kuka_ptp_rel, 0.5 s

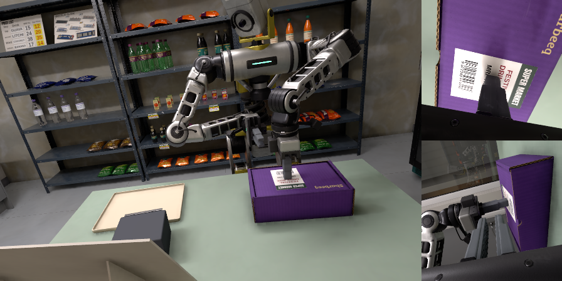R joints 39 32 -104 134 -55 -103 -2, 348 -72 135, 99 5 -9, -9 0 -100, 12. L joints 97 -3 -118 60 110 -69 -37, 508 -34 91, 2 0 -100, 100 -9 2, 0. Torso joints 459. Base. Camera 1125 -211 457, -93 -3 -35, 2 99 -15

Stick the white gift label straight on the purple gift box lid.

R: PTP_REL {A1 -0.07, A2 -0.09, A3 -0.26, A4 0.18, A5 -0.34, A6 -0.32, A7 -0.16}
L: PTP_REL {A1 4.48, A2 4.50, A3 0.88, A4 14.27, A5 -1.84, A6 1.41, A7 8.85}
